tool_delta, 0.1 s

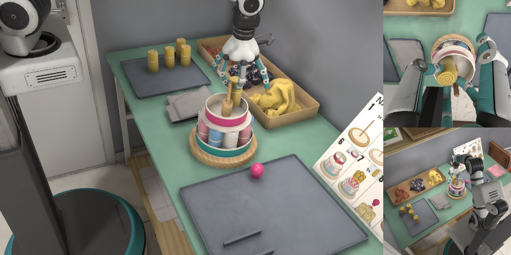R 155 552 883, -1 100 3, -50 2 -87, 37, tips 0 -27 145, 90 -29 145, 16 21 146, -15 21 146, -89 -29 145. Base. Camera 1574, 2 65 76, 100 -3 0

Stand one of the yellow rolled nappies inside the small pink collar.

R500501514500500500486t500505498i500500500m497497498r502497499l499499500 B500500500
